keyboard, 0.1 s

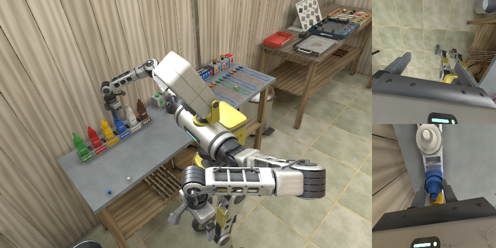R -516 935 1198, 0 100 0, 77 0 -63, 39. L -27 734 387, 0 100 0, -55 0 84, 110. Base. Camera 1095, -6 65 76, 100 9 0

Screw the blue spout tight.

R> a1 e7 x10
